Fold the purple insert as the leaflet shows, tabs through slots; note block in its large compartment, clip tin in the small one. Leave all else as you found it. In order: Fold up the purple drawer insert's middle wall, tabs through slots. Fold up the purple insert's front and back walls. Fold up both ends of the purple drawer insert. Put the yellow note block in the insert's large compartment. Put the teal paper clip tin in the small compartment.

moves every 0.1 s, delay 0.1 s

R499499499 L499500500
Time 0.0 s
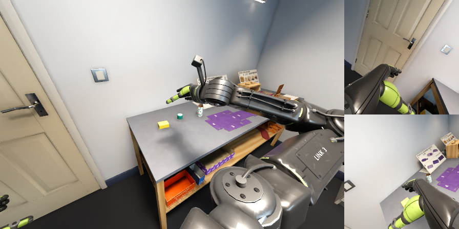C530 R502548368421547539542495591096t515488623i521606624m504606625r487607622l472604602e600548304 L392596281530539587593507465096t515512623i521394624m504394625r487393622l472396602e413623168 E448530

B500499500
B499496499
B498491498
B497487498
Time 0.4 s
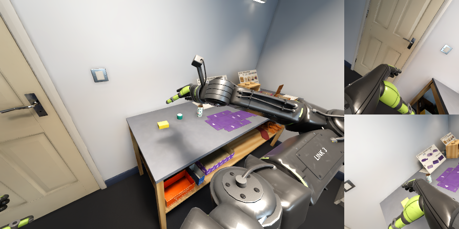C530 R503548368421547539542495591096t515488623i521606624m504606625r487607622l472604602e600548305 L393596282530539587593507465096t515512623i521394624m504394625r487393622l472396602e414623169 E448530

B497483498
B496479497
B495474495
R500500501 L500499500 B494470495
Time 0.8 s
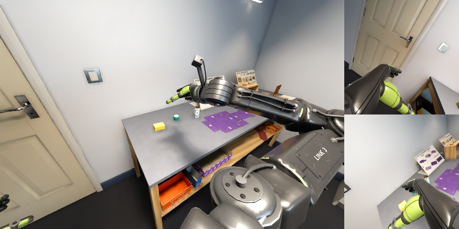C530 R503548368421547539542495591096t515488623i521606624m504606625r487607622l472604602e600548305 L392596282530539587593507465096t515512623i521394624m504394625r487393622l472396602e413623169 E448530

B493467494
B492463494
B492460493
B491456493
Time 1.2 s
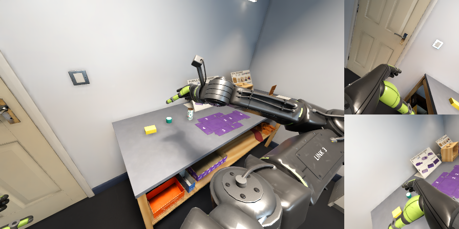C530 R502548368421547539542495591096t515488623i521606624m504606625r487607622l472604602e600548305 L392596282530539587593507465096t515512623i521394624m504394625r487393622l472396602e413623169 E448530

B490453492
B490450492
B489447491
B488445491
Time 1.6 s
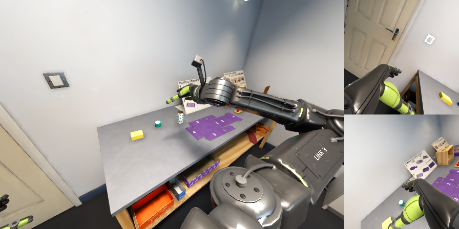C530 R502548368421547539542495591096t515488623i521606624m504606625r487607622l472604602e600548304 L392596282530539587593507465096t515512623i521394624m504394625r487393622l472396602e413623168 E448530

B488442490
B488440490
B487438489
B487437489
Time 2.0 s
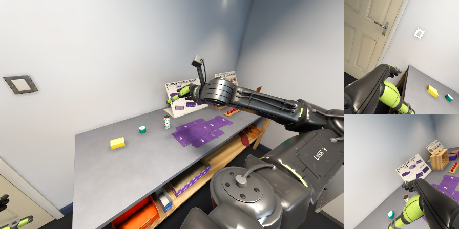C530 R502548368421547539542495591096t515488623i521606624m504606625r487607622l472604602e600548304 L392596282530539587593507465096t515512623i521394624m504394625r487393622l472396602e413623168 E448530

B487435489
B486434489
B486433489
B486433489
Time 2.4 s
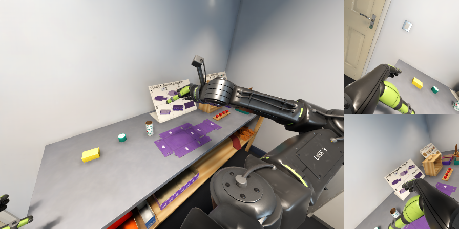C530 R502548368421547539542495591096t515488623i521606624m504606625r487607622l472604602e600548304 L392596282530539587593507465096t515512623i521394624m504394625r487393622l472396602e413623168 E448530

B486433489
B486433489
B485432489
B485432488
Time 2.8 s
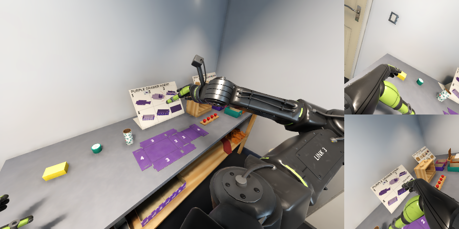C530 R502548368421547539542495591096t515488623i521606624m504606625r487607622l472604602e600548304 L392596282530539587593507465096t515512623i521394624m504394625r487393622l472396602e413623168 E448530

B486434488
B487435489
B487436490
B487438490
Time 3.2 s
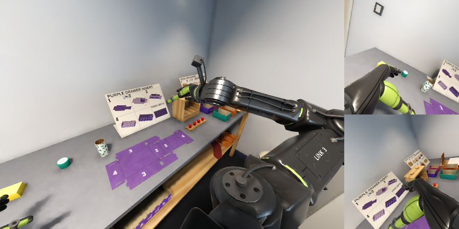C530 R502548368421547539542495591096t515488623i521606624m504606625r487607622l472604602e600548304 L392596281529539587593507465096t515512623i521394624m504394625r487393622l472396602e413623168 E448530

B487440490
B488442490
B489444490
B489446491
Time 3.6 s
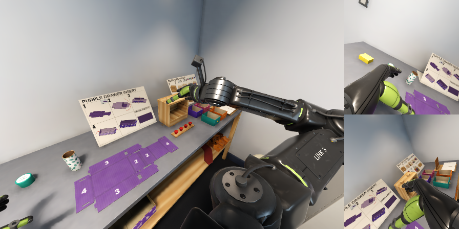C530 R502548368421547539542495591096t515488623i521606624m504606625r487607622l472604602e599548304 L392595281529539587593507465096t515512623i521394624m504394625r487393622l472396602e413623168 E448530

B489448492
L499500499 B490451492
B491455492
B491459493
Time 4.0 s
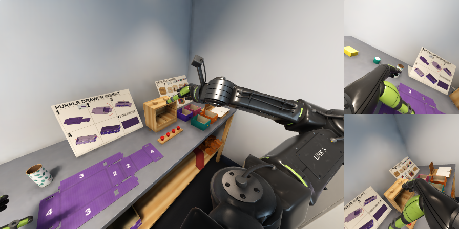C530 R502549368421547539542495591096t515488623i521606624m504606625r487607622l472604602e599548304 L392595281529539587593508465096t515512623i521394624m504394625r487393622l472396602e412623168 E448530

B492461494
B493465494
B494469494
B494473495
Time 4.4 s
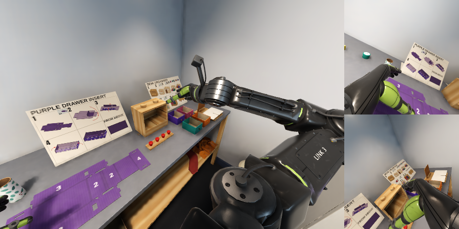C530 R502549368421547539542495591096t515488623i521606624m504606625r487607622l472604602e599548304 L392596281529539587593507465096t515512623i521394624m504394625r487393622l472396602e413623168 E448530

B495477497
B496481497
B497485497
B498489498
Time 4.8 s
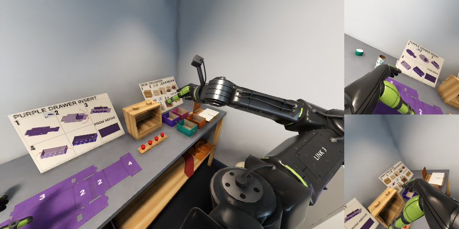C530 R502548367421547539542495591096t515488623i521606624m504606625r487607622l472604602e599548304 L392596281529539587593507465096t515512623i521394624m504394625r487393622l472396602e413623168 E448530

B499494499
hold
hold
hold
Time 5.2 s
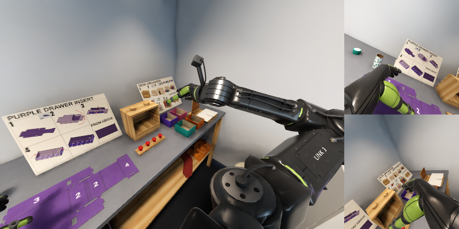C530 R502548368421547539542495591096t515488623i521606624m504606625r487607622l472604602e599548304 L392596281529539587593507465096t515512623i521394624m504394625r487393622l472396602e413623168 E448530

hold
hold
hold
hold
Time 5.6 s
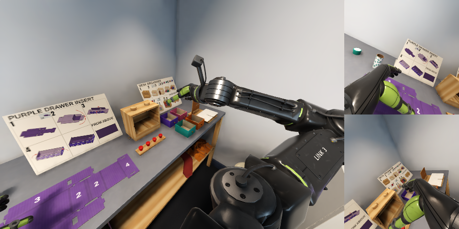C530 R502548368421547539542495591096t515488623i521606624m504606625r487607622l472604602e600548304 L392596282529539587593507465096t515512623i521394624m504394625r487393622l472396602e413623168 E448530

hold
E503501
E520507
E549517
E583529
E612539
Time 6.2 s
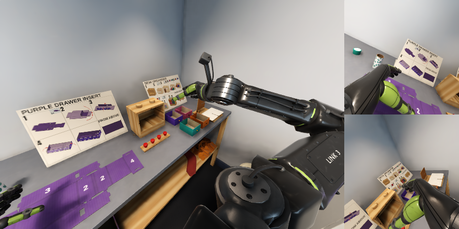C533 R519547367426547548552495585096t515488623i521606624m504606625r487607622l472604602e608547292 L400595294540539583589507454096t515512623i521394624m504394625r487393622l472396602e407622179 E455532

E628544
E629545
E615540
E587530
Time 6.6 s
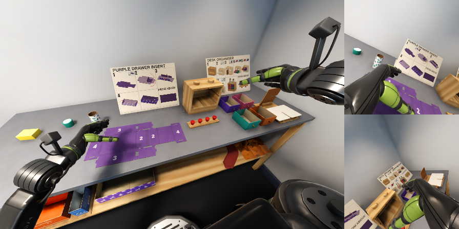C543 R589543337461547579588495546096t515488623i521606624m504606625r487607622l472604602e628542228 L449590336577539551553507415096t515512623i521394624m504394625r487393622l472396602e397617234 E486543

E552518
hold
hold
hold
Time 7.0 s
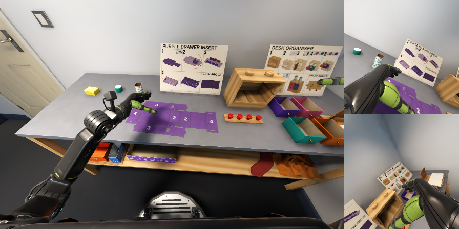C548 R613541314481547586597495524096t515488623i521606624m504606625r487607622l472604602e624540199 L477588346586539532531507405096t515512623i521394624m504394625r487393622l472396602e401615259 E500548

hold
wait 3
Li499500500m500508500r500503501
Li497500500m500530494r500525500l501510505
Li495500500m501552474r501555484l504540505
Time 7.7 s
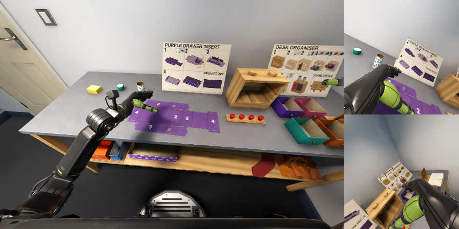C548 R613541314481547586597495524096t515488623i521606624m504606625r487607622l472604602e624540198 L477588346587539531531507405096t515512623i520394624m504407624r487402623l472398604e402615259 E500548

Li495500500m502549454r502557458l507562483
Lm502528459r502535448l506550456
Lm501508477r501511468l503521457
Ll500501478
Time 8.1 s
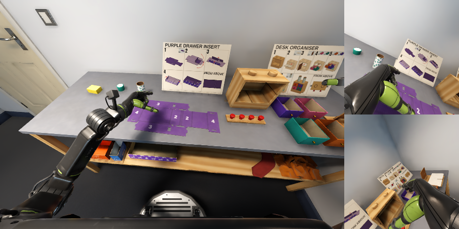C548 R613541314481547586597495524096t515488623i521606624m504606625r487607622l472604602e624540198 L477588346587539531531507405072t515512623i515395624m506456576r490460571l479463568e402615259 E500548

Lr501500498l500499495
Lr501500498l501500498
Lr500500498l501500498
Rt500498500i500503499m500501500 Lr500500498
Rt500492496i500510495m500506497r500503499l500501499 Lr500500498l500500498
Rt499485491i500516490m500513492r500510495l499506496 Lr500500498
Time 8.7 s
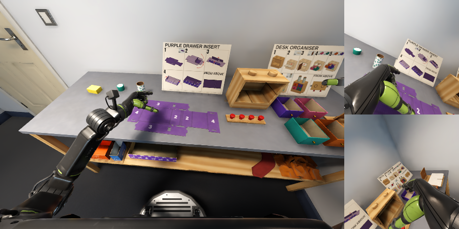C548 R613541314481547586597495524096t515486622i521608624m504607625r487607622l472604602e624540198 L477588346587539531531507405072t515512623i515395624m506456575r490460568l479461561e402615259 E500548

Rt501481487i500519486m500518487r500516489l498513490
Rt501484488i500514489m500517487r500516488l498516486
Rt499491493i500509492m500511491l499514486
Rt497496496r500509493l499509490
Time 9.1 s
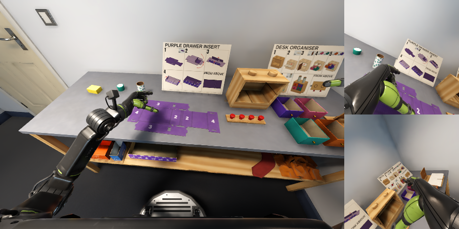C548 R613541314481547586597495524096t516466609i521627610m504627611r487624610l471617592e624540198 L477588346587539531531507405072t515512623i515395624m506456575r490460567l479461560e402615259 E500548

Rt498499498
Rt501500499r500503497l499504496
hold
hold
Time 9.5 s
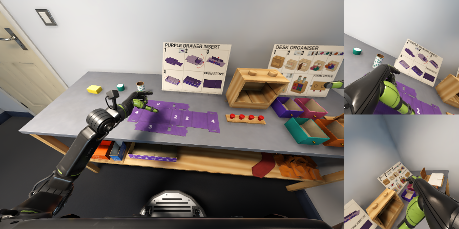C548 R613541314481547586597495524096t514464606i521630607m504630608r487631605l470624585e624540198 L477588346587539531531507405072t515512623i515395624m506456575r490460567l479461560e402615259 E500548

R494501507498496498500 L504500489492505493500t500497501i500506501
R489502513496491495500 L508501477484510485500t500488501i500517498
R484503518494488494500 L512502469478513480500i500516496
R481504521494486493500 L513501464475515477500t500489499i500515487
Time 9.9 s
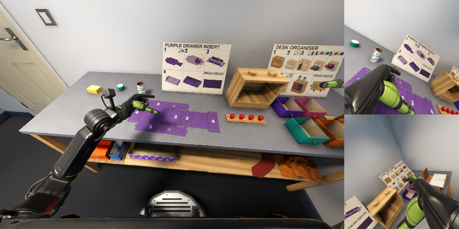C548 R610542317476552582594492532096t515464606i521630607m504630608r487631604l469625583e626540203 L480588339594530517521488403057t515504625i515408624m506456575r490460567l479461560e399614257 E500548

R481504522494485492500 L510496465473514476500t500491495i501513485
R481503521495485492500 L505490470471513476500t500488489i501511489e497501490
R480503521496484493500 L502487472470512476500t501488484i502510496e500504490
R480503522496484493500 L501485474470511476500t501489487i502511499
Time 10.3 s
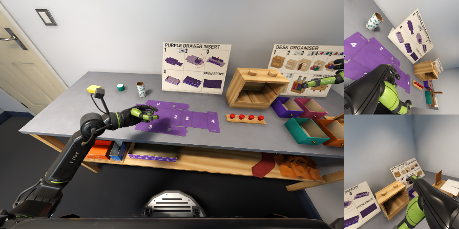C548 R602544326465562570583485554096t515464606i521630607m504630608r487631604l469625583e630542215 L484584323600495492491447416033t516489616i516425608m506456575r490460567l479461560e397615251 E500548

R480503522497484493500 L498483481468510477500t501489493i501505500
R480503521498484493500 L494481489468509478500t500490498i500505500
R480502521498484493500 L492481493468508479500t501490499i500503500
R479502521498484493500 L491480495467507479500t501494500i500501500
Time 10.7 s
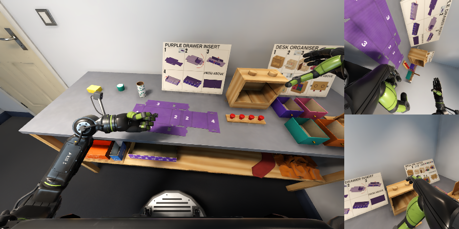C548 R594546334458569559568481571096t515464606i521630607m504630608r487631604l469625583e632546225 L483576316592461489462425446017t517477607i517433608m506456575r490460567l479461560e397616249 E500548

R479503521499484493500 L490480501466507480500t500499499i501507498m500500499r500499498l500499499
R479503521500484492500 L488481508466506481500t500501500i500502500m500500499r500499500
R478504520500484492500 L487483514465505482500t500498500m501500500
R477504520501484493500 L487485518465504482500t501493498i501505498m500500499r500500499
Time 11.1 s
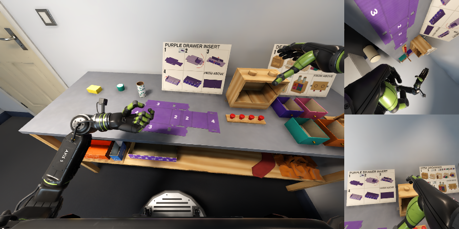C548 R583548344453576544542476587096t515464606i521630607m504630608r487631604l469625583e632556246 L478566318573432512432427497010t517472606i518438607m506456574r490460566l479460559e398616249 E500548

R477506520501484493500 L487488521465504483500t500498500i500499500m500500501r500501500l500501501
R476507519501484493500e491509530 L487490523464503484500
R476507518501484493500 L488493526464502485500m500500501r500500501
R476508517502484493500 L489495528464502486500
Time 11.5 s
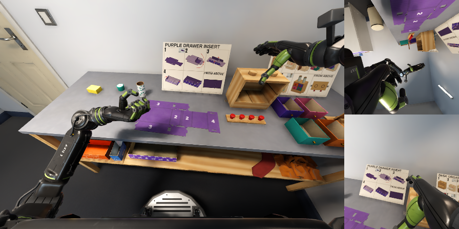C548 R573552352452581532516472595096t515464606i521630607m504630608r487631604l469625583e628561260 L472561329556432547417455534007t517469606i518437607m506456574r490460566l479461560e397614252 E500548

R475511517502484492500 L490497529463502486500
R475512517501485492500 L493500528462501486500
R474513515501485492500 L495502527463499486500
R474514513502484493500 L497503525463498486500
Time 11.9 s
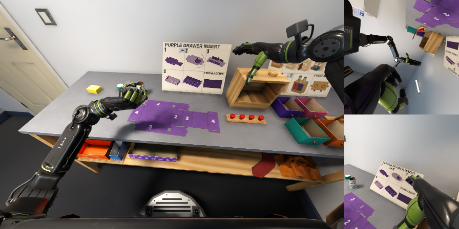C548 R562557359455587522490470595096t515464606i521630607m504630608r487631604l469625583e621564272 L468562343545457578413499550008t517470606i518436608m506456574r490460567l479461560e392608257 E500548

R474516512502484493500 L499505521463497486500
R473517511502484492500 L499506517463495486500
R473519509502484492500 L499509512464493485500
R475518507502486493500 L498511508467491485500
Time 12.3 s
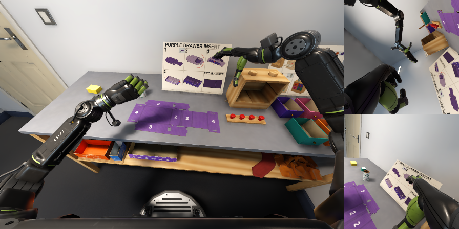C548 R551565365462591513463472588096t515464606i521630607m504630608r487631604l469625583e613567282 L467566353535497594416542533008t517470606i518436608m506456574r490460567l479461560e382594260 E500548

R485511504501491495500 L498507503480493491500
hold
L501499498499500500500
hold
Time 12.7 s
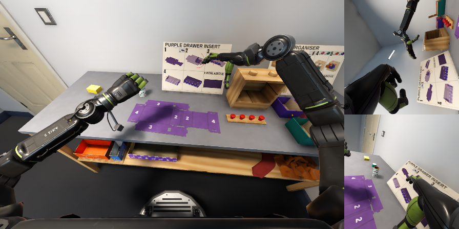C548 R546570366466594510451474583096t515464606i521630607m504630608r487631604l469625583e611568285 L466569355529517594420558514008t517470606i518436608m506457574r490460567l479461560e379586262 E500548

L500499499
hold
hold
L500498498
R500498498
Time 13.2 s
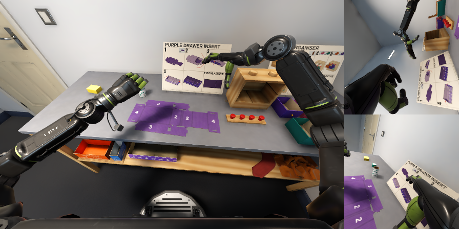C548 R546569366466593510451473583096t515464606i521630607m504630608r487631604l469625583e611568285 L466569355529517594420558514008t517470606i518436608m506456574r490460567l479461560e379586262 E500548

hold
R500498499
hold
hold
R489509501501493497500 L503507497486495494500
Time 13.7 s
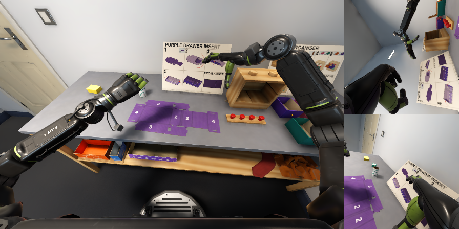C548 R546569366466593510451473583096t515464606i521630607m504630608r487631604l469625583e611568285 L466569355529517594420558514008t517470606i518436608m506456574r490460567l479461560e379586262 E500548

R478519504502487494500 L506515495472490488500
R473523504501484492500 L509519491467488485500
R474524502501484492500 L514523485465488485500
R475524500502484492500 L517528480465487487500
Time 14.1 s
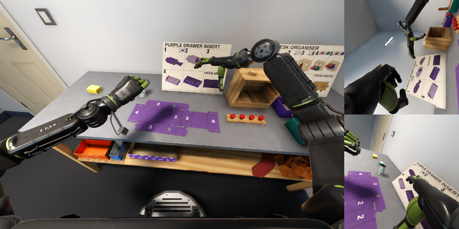C548 R537577367473596505434478572096t515464606i521630607m504630608r487631604l469625583e603570292 L470577352522548585432570478008t517470606i518436608m506456574r490460567l479461560e377574267 E500548

R476525499502484493500 L518533478465485489500
R477525498501484493500 L518538478465484493500
R478526496501484493500 L520541480464483496500
R479525495502484493500 L526542484464482500500e542511543
